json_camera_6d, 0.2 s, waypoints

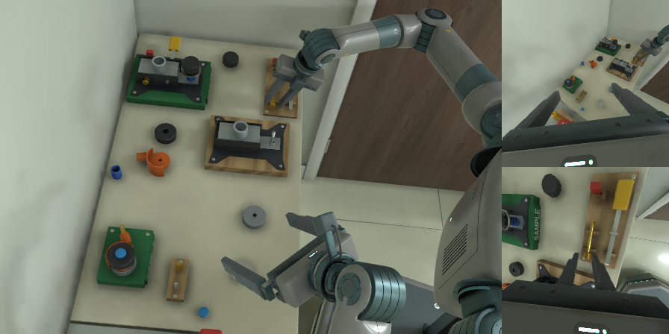R 68 -189 1608, -41 42 81, 91 27 32, 34. L 19 126 943, -52 -13 85, 78 -49 40, 128. Base. Camera 2049, 8 -54 -84
{"right": {"position": [0.068, -0.189, 1.608], "rotation": [0.081, -0.865, 0.495, 0.909, 0.268, 0.320], "gripper": 0.034}, "left": {"position": [0.019, 0.126, 0.943], "rotation": [-0.359, -0.862, -0.356, 0.777, -0.488, 0.398], "gripper": 0.128}, "base": [0.000, 0.000, 0.000]}

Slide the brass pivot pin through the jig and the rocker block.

{"right": {"position": [0.067, -0.180, 1.622], "rotation": [0.069, -0.866, 0.494, 0.907, 0.261, 0.330], "gripper": 0.034}, "left": {"position": [0.019, 0.126, 0.943], "rotation": [-0.359, -0.862, -0.357, 0.777, -0.488, 0.398], "gripper": 0.128}, "base": [0.000, 0.000, 0.000]}
